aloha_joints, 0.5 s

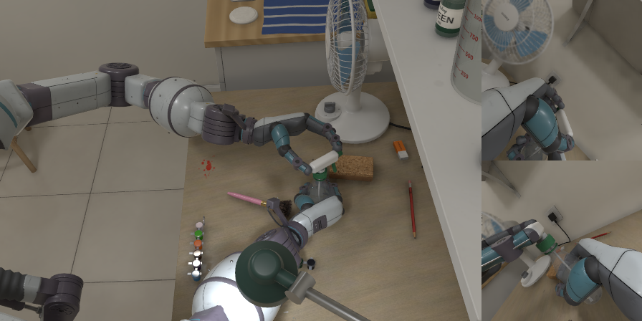R joints 128 24 -115 87 139 11 33, 877 185 60, -5 93 -36, 100 5 -1, 5, tips 21 42 151, 30 69 151, 6 65 153. L joints 81 51 -45 113 7 -37 137, 882 164 191, 59 -78 -18, -80 -59 -8, 66, tips 23 -13 154, 31 -99 155, 5 -99 154. Torso joints 257. Camera 771 -617 1062, -6 67 -74, 100 0 -7
[1.409, 0.893, -0.783, 1.972, 0.128, -0.653, 2.386, 0.55, 0.023, -0.013, 0.154, 0.031, -0.099, 0.155, 0.005, -0.099, 0.154, 2.235, 0.413, -2.010, 1.513, 2.435, 0.188, 0.577, 0.04, 0.021, 0.042, 0.151, 0.030, 0.069, 0.151, 0.006, 0.065, 0.153, 0.257]

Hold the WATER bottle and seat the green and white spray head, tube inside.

[1.734, 1.026, -1.173, 1.800, 0.598, -0.173, 2.128, 0.43, 0.021, -0.046, 0.149, 0.027, -0.076, 0.151, 0.009, -0.087, 0.152, 2.241, 0.410, -2.017, 1.515, 2.437, 0.194, 0.574, 0.00, 0.024, 0.067, 0.143, 0.030, 0.057, 0.147, 0.006, 0.059, 0.150, 0.257]
